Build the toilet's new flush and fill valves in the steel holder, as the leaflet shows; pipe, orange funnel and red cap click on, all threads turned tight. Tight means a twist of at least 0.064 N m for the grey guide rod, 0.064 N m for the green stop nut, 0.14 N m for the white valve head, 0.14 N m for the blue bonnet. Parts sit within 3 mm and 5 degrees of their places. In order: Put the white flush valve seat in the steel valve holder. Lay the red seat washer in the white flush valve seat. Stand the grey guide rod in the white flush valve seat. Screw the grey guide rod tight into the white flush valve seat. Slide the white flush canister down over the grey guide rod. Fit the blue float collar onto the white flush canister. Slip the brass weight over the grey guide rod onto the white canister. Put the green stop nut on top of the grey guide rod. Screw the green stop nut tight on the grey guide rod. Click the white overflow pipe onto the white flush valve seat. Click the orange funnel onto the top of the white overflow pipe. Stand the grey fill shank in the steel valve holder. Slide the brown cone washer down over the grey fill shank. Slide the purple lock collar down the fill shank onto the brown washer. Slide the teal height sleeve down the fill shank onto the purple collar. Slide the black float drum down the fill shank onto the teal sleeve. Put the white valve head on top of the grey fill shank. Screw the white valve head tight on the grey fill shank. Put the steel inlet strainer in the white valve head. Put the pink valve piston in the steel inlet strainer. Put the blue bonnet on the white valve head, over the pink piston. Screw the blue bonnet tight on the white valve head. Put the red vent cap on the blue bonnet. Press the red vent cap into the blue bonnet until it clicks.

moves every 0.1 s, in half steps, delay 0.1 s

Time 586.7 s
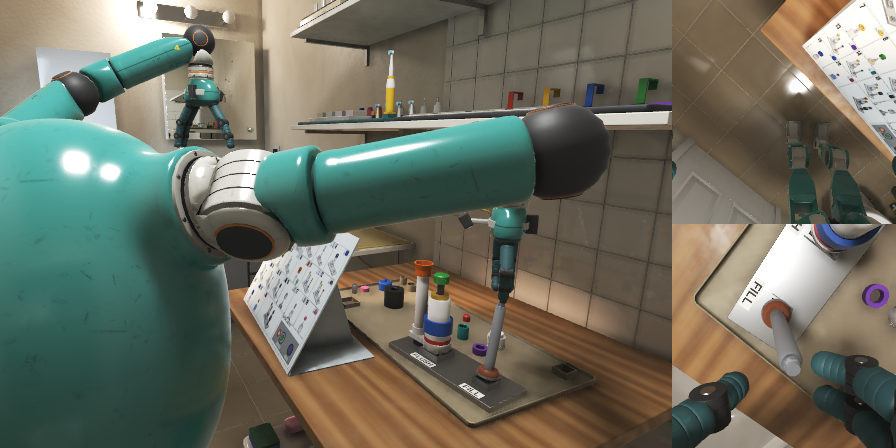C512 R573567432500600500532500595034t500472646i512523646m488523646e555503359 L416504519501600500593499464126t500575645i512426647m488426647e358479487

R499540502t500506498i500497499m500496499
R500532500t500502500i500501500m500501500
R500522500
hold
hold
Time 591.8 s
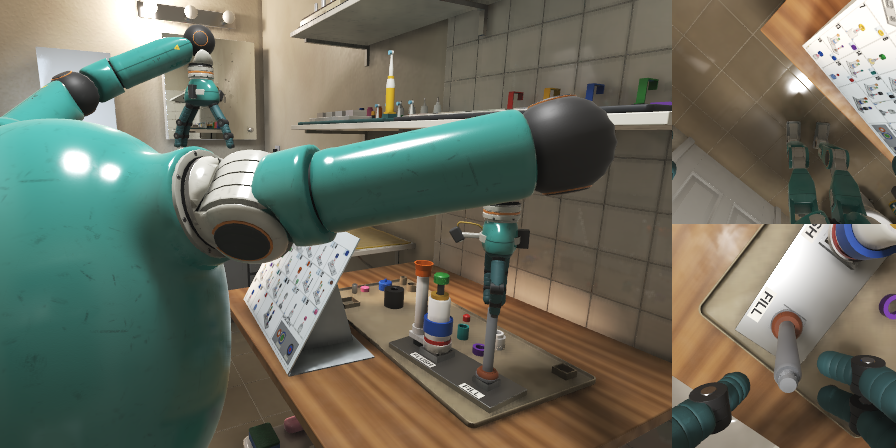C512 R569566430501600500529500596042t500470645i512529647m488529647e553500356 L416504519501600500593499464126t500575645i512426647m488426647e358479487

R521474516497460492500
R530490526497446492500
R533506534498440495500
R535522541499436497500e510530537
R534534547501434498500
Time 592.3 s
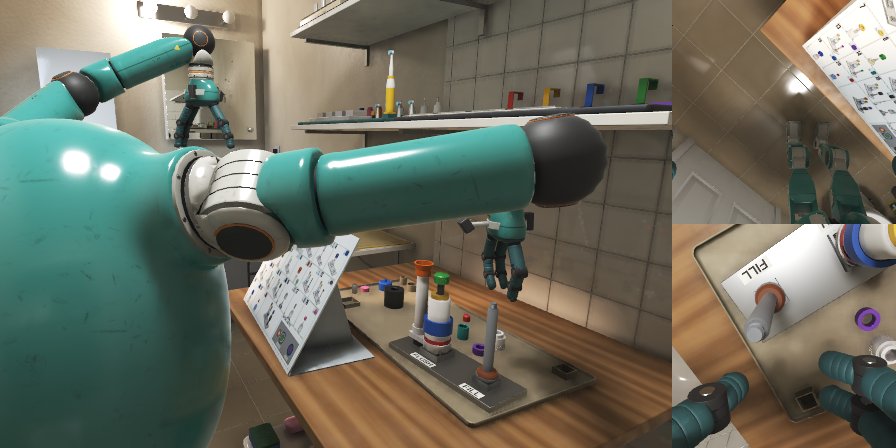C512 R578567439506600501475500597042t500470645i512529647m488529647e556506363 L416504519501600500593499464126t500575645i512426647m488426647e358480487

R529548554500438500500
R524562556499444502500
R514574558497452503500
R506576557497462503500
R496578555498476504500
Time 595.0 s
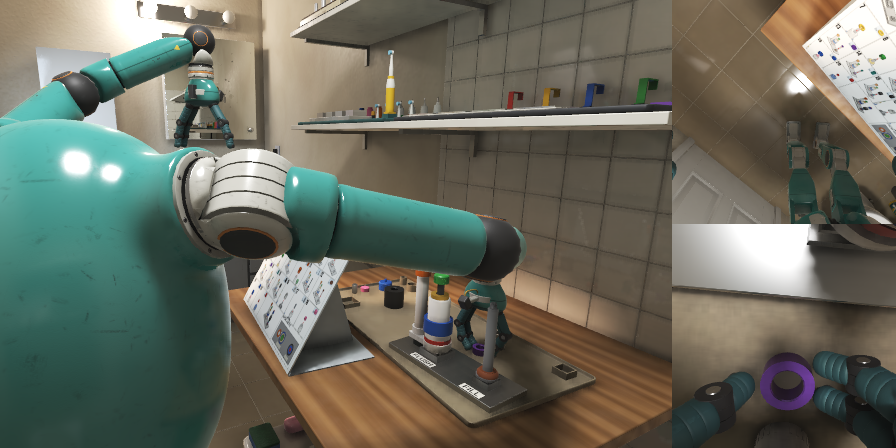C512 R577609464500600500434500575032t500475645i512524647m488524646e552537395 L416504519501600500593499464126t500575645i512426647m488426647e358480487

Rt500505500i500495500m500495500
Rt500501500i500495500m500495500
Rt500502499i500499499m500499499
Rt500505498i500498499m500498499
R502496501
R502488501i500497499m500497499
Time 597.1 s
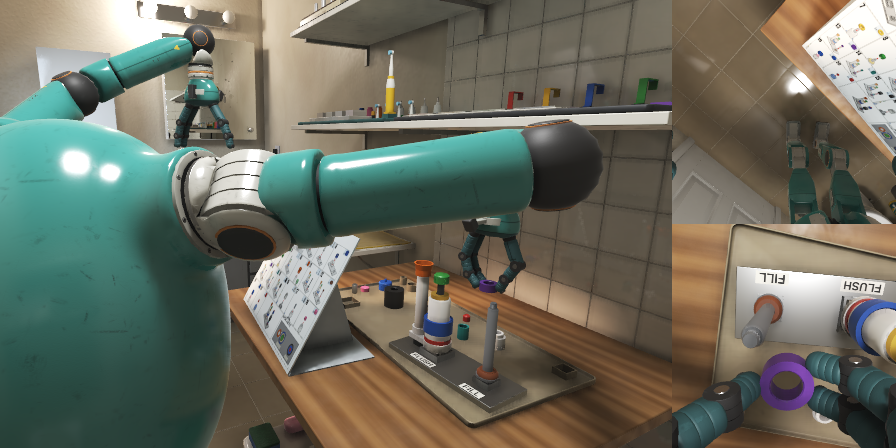C512 R569563437500600500434500575025t500479645i512521647m488521646e556506363 L416504519501600500593499464126t500575645i512426647m488426647e358480487

hold
R501500487
R500504474
R500508465
R501514463501500503500
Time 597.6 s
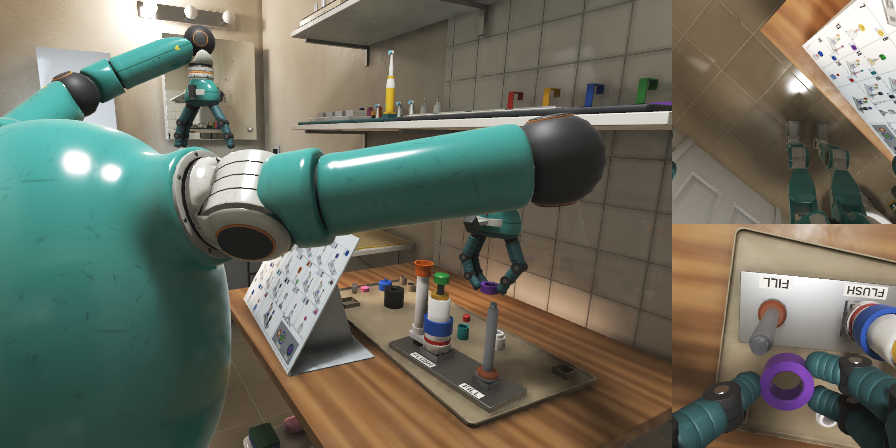C512 R569564434500600500434500575025t500479645i512521647m488521646e554503359 L416504519501600500593499464126t500575645i512426647m488426647e358480487

R501520477
R501524492
R500528500
R501530503501500498500
R500532500506500492500
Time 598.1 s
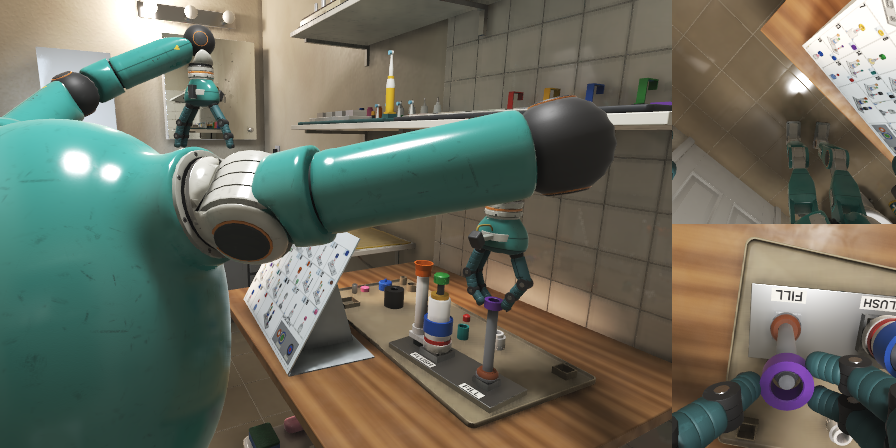C512 R569571430499600501434499575025t500479645i512521647m488521646e554502357 L416504520501600500593499464126t500575645i512426647m488426647e358480487

R499534497513500486500
R497532497518500479500
R495530496522500475500
R495528496525500472500
R495530496523500473500
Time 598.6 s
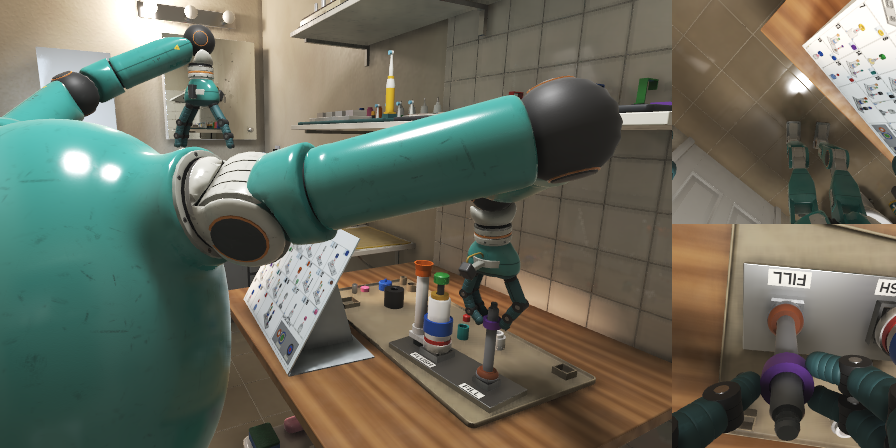C512 R569580429520596518435499576025t500479645i512521646m488521646e550494350 L416504519501600500593499464126t500575645i512426647m488426647e358480487

R496540498518500477500
R497552501515500485500
R499562502509498493500
R500568500
R500552500
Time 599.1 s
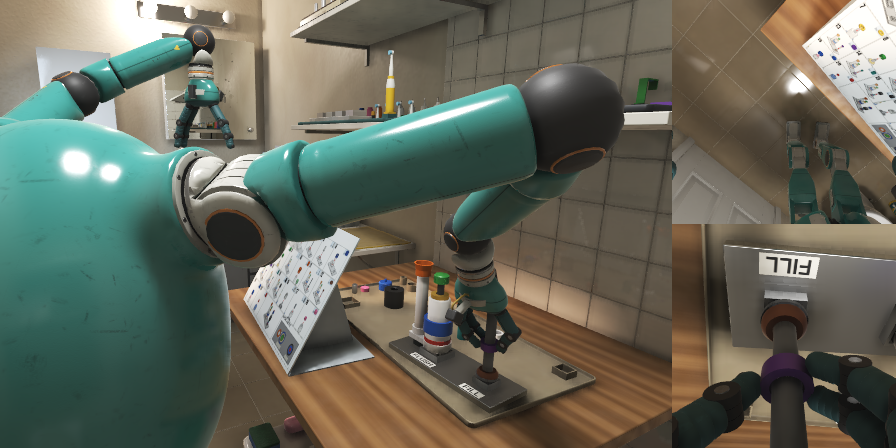C512 R568593429530591528434499575025t500479645i512521646m488521646e552499351 L416504519501600500593499464126t500575645i512426647m488426647e358480487

R502526501
R502510501
hold
hold
hold
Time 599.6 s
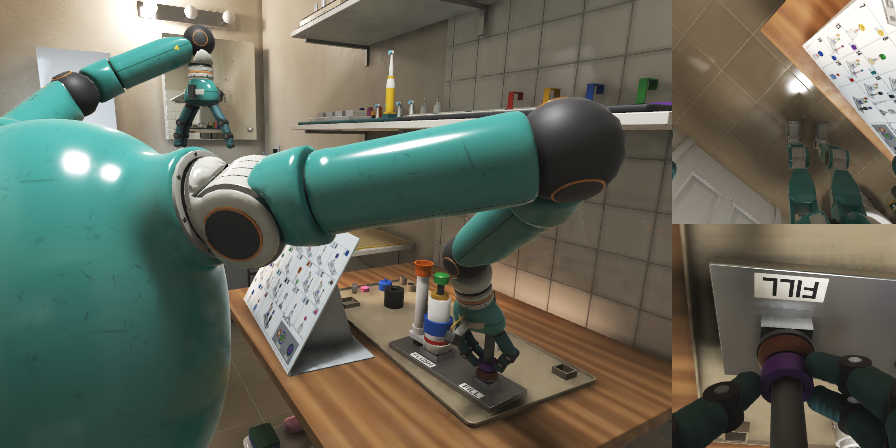C512 R568598429531591528434499575025t500479645i512521646m488521646e553502351 L416504519501600500593499464126t500575645i512426647m488426647e358480487

R500498500t500502500i500498500m500498500
R500496500t500499500i500499500m500500501
R500492500t500499500i500501500m500502500
R501486503t500497500i500503500m500503500
R504470506t500496500i500504500m500504500
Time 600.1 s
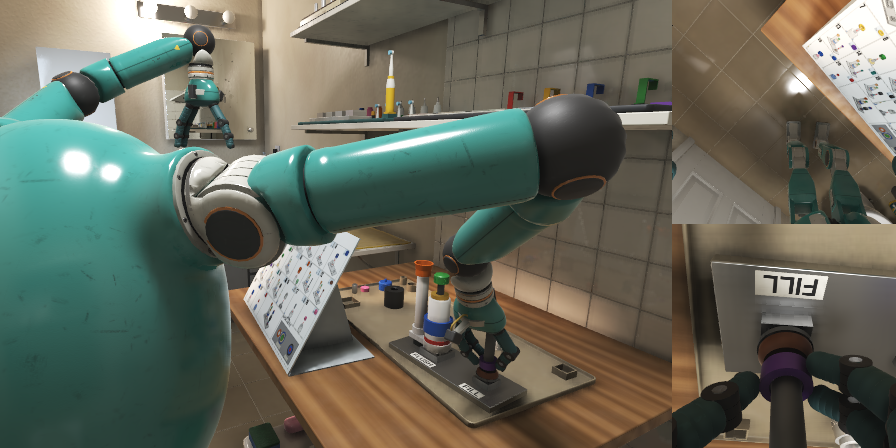C512 R569597429531591528434499575029t500477646i512522647m488523647e552500351 L416504519501600500593499464126t500575645i512426647m488426647e358480487

R509452510t500493500i500507500m500506500
R515434520498504499500
R524424534497510501500
R531430550495516507500
R537442562493520512500
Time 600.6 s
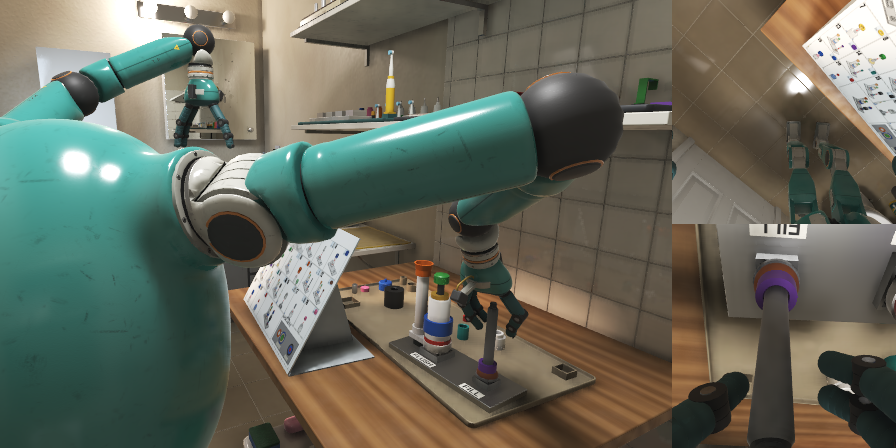C512 R574579437531592524440499580042t500470646i512529647m488528647e552499353 L416504519501600500593499464126t500575645i512426647m488426647e358480487

R540466574489524515500e528574575 Le502500501
R539490582488530517500
R532514588489532519500
R524536586489532521500
R514550584490530522500
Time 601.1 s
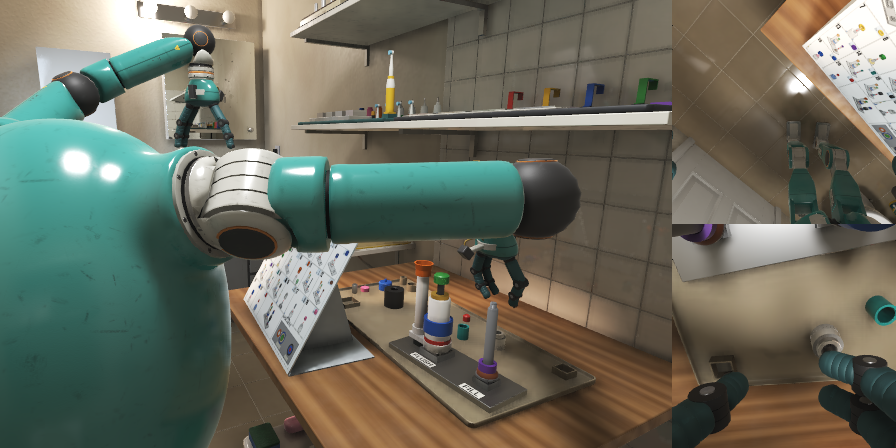C512 R582578459517598508463499593042t500470646i512529647m488529647e557520381 L416504519501600500593499464126t500575645i512426647m488426647e358480487

R503560580493528521500
R490566574495524517500
R478566567495518515500
R465556555498512510500
R463542541
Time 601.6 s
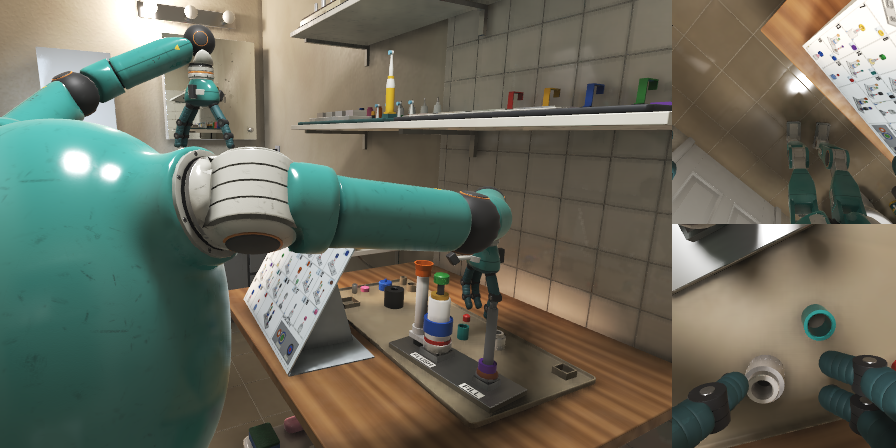C512 R576596480500600500481500598042t500470646i512529647m488529647e546532410 L416504520501600500593499464126t500575645i512426647m488426647e358480487

R478522521
R494508504500500500500
hold
hold
R497508501t500503500i500497500m500497500
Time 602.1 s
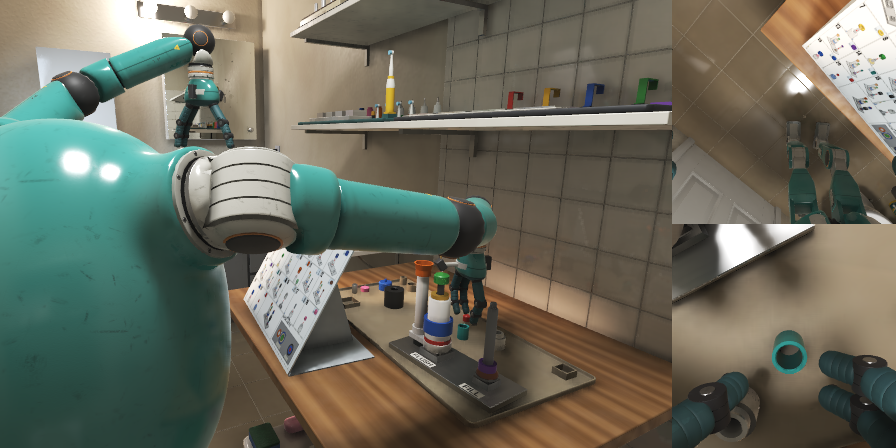C512 R574598481500600500482500598042t500470646i512529647m488529647e545533412 L416504519501600500593499464126t500575645i512426647m488426647e358480487

R493516501t500504499m500497499
R493526501t500503500m500498500
R497530501t500503499i500498499m500497499
R500528500t500500501i500499500m500499500
R500520500t500499500
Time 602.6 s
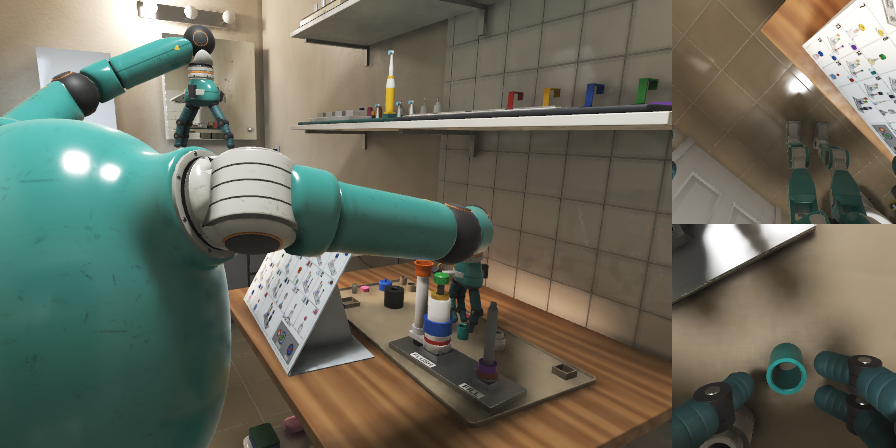C512 R573605482500600500482500598035t500473646i512526646m488525646e544537413 L416504519501600500593499464126t500575645i512426647m488426647e358480487

R500512500t500499500m500501500
hold
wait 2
Rt500505500i500495500m500496500
hold
Ri500495500m500496500
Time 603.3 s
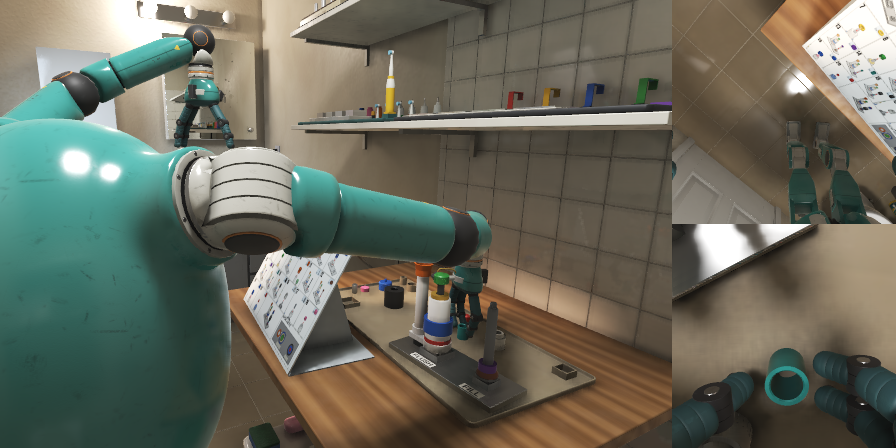C512 R573606482500600500482500598030t500476645i512522647m488524646e543537413 L416504519501600500593499464126t500575645i512426647m488426647e358480487

Rt500505500i500495500m500496500
Rt500505500i500495500m500496500
Ri500495500m500496500
Ri500495500m500496500
Rt500499500i500500499m500496500
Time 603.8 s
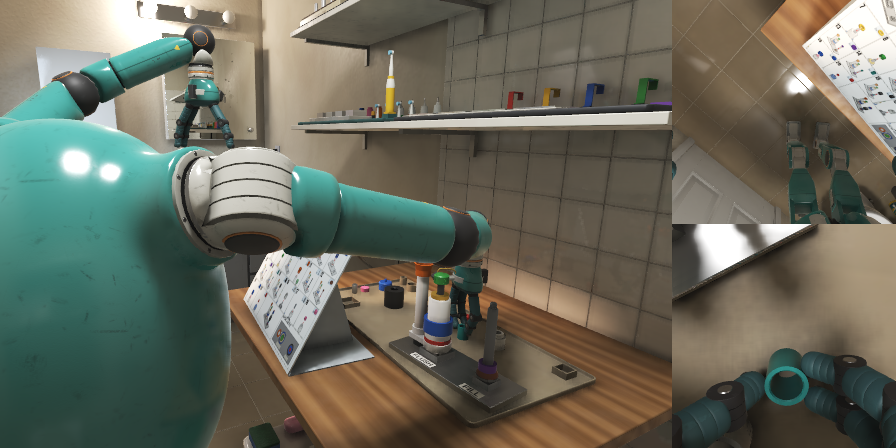C512 R573606482500600500482500598020t500481646i512518647m488519646e543537413 L416504519501600500593499464126t500575645i512426647m488426647e358480487

Ri500501499m500496500
Rm500496501
Rt500502500i500499500m500500499
Rt500506498i500496499m500498499
Rt500505499m500499499
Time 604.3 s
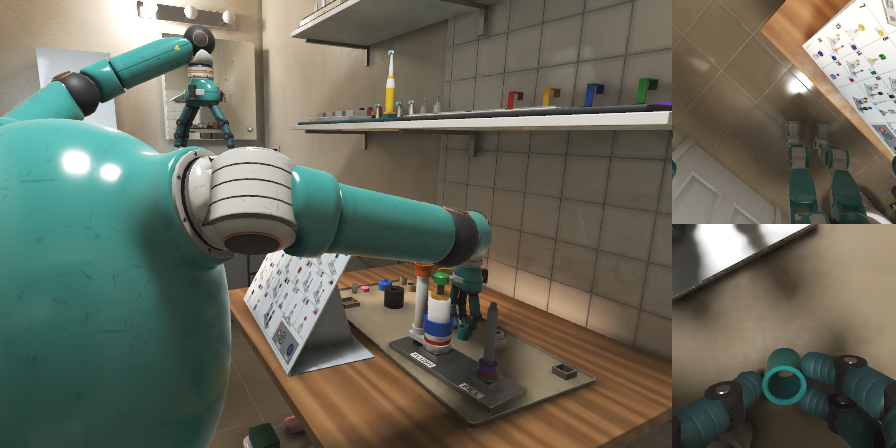C512 R573606482500600500482500598019t500480646i512517646m488516646e543537413 L416504519501600500593499464126t500575645i512426647m488426647e358480487

Ri500497500
R500498500m500497499
R500494500t500504499i500497499
R502482496i500496499
R502464490t500505499i500495499m500496499
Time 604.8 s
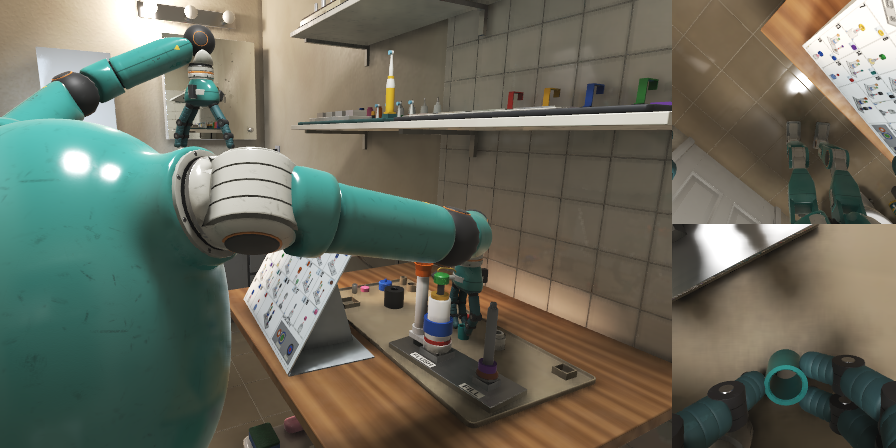C512 R573605481500600500482500598018t500481646i512517647m488516646e544536412 L416504519501600500593499464126t500575645i512426647m488426647e358480487

R503448477500498500500e526470465
R505434463
R505428452500496500500t500505498
R502428444500494500500
R499430436500492500500
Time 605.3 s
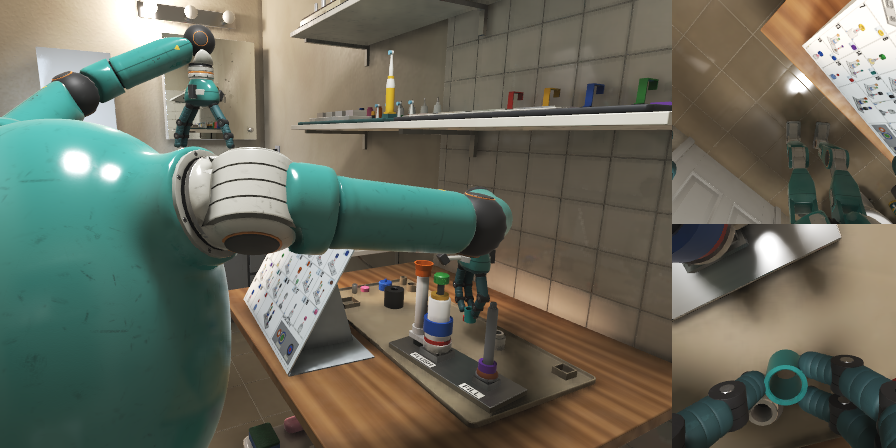C512 R574586471501600501478500598018t500481646i512517647m488516646e552527398 L416504519501600500593499464126t500575645i512426647m488426647e358480487

R497434431499488502500t500506498i500495498m500495499
R494438428499486502500i500494498
R493442425497486501500m500495498
R491446424497484501500
R490448424499482502500
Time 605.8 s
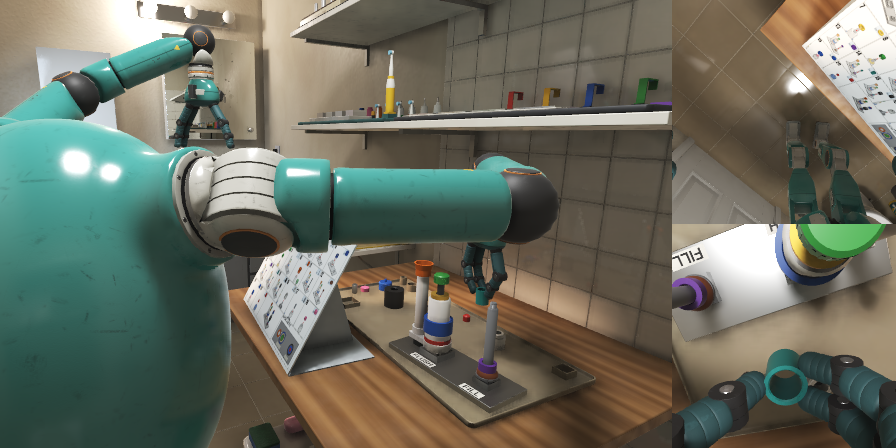C512 R572569450501600500466500594017t500481646i512516647m488515646e557516377 L416504519501600500593499464126t500575645i512426647m488426647e358480487

R490450428499484502500
R492454438499486502500
R494468458500490500500
R496484483
hold
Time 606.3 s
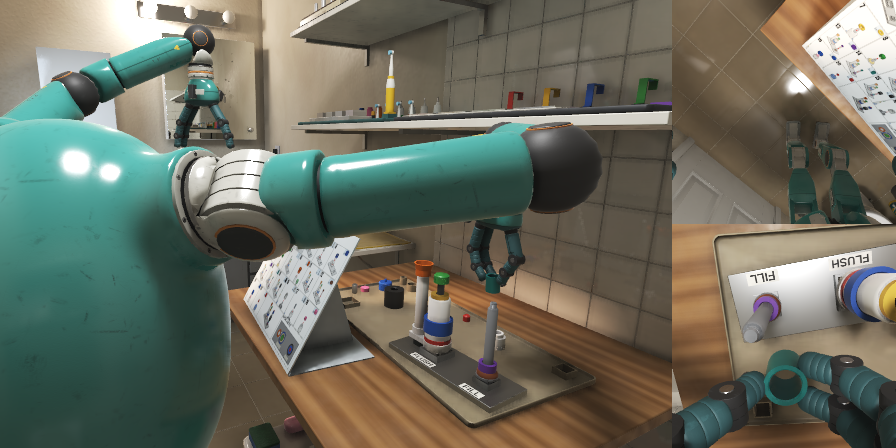C512 R570559437501600501456500590017t500481646i512516647m488515646e555505363 L416504519501600500593499464126t500575645i512426647m488426647e358480487

hold
hold
R498504488498500504500
R497506477497500507500
R497510471498500510500
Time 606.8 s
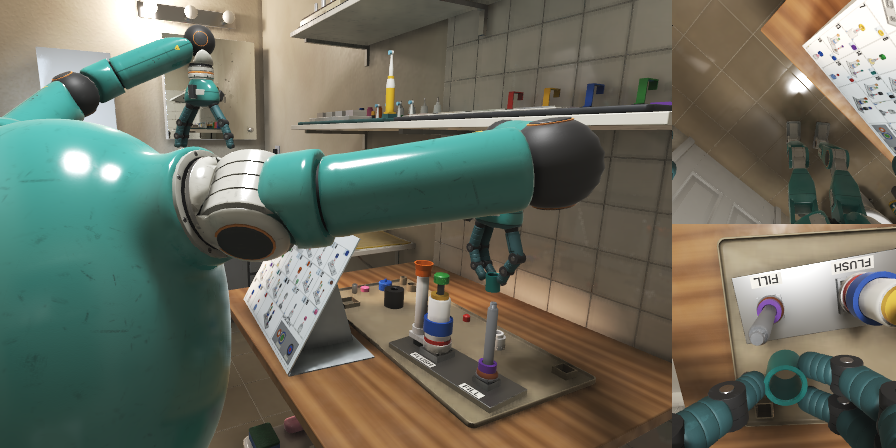C512 R570560434498600499456500590017t500481646i512516647m488515646e555505361 L416504519501600500593499464126t500575645i512426647m488426647e358480487

R497516471498500510500
R497520481
R499522493
R500524500
R500530500
